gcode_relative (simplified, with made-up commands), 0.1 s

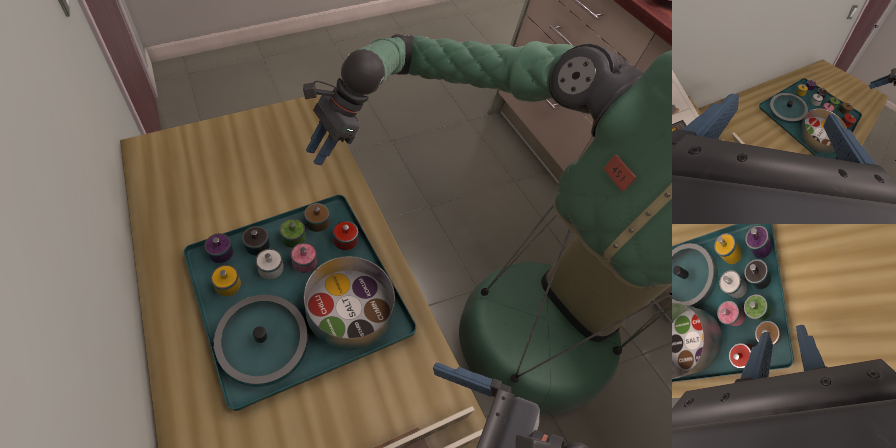R 656 -423 177, 55 2 -83, -4 -100 -5, 32. L 791 174 340, 52 -79 -33, -84 -54 -3, 110. Camera 950 250 950, -26 -51 -82, -89 46 -1

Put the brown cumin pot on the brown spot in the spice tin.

T1 G91 G1 X4.0 Y16.3 Z-15.5 A-0.2 B2.7 C-2.2 S32.1
T2 G91 G1 X0.0 Y0.2 Z0.0
